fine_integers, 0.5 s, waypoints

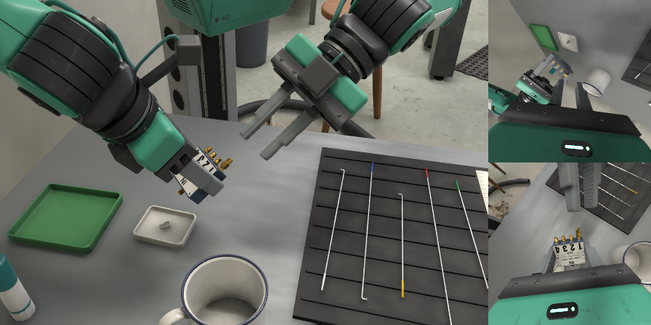R 525 -396 109, 7 55 -83, 99 -12 0, 54. L 566 -334 151, -14 -81 -58, 85 20 -48, 24. Camera 881 -590 447, -62 46 -63, 61 80 -2
52488,-39563,10885,-20136,-17819,-6079,5410,56588,-33351,15064,13296,21391,-12111,2400

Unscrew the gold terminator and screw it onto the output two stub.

53520,-39682,10967,-20430,-17299,-6528,4419,56327,-34992,13944,13268,21385,-12099,2400
